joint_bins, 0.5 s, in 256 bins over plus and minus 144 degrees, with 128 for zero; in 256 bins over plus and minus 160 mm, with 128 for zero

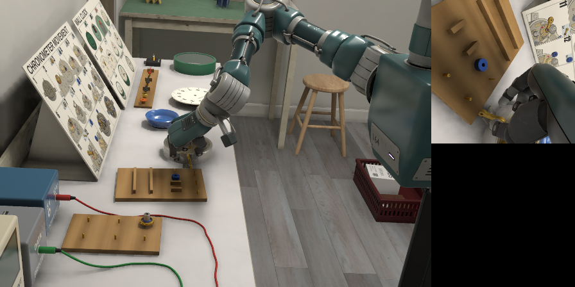R joints 110 51 -124 125 55 -84 66, 471 -230 36, -15 -48 -86, 98 1 -18, 10, tips 14 29 124, 15 65 125, 6 44 74, -10 40 66, -21 39 59. Torso joints 643. Camera 600 920 623, -15 -89 -43, -99 13 8

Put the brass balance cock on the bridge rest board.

127 129 127 128 126 129 128 27 128 128 128 128 128 128 128 128 128 128 128 128 128 128 128 128
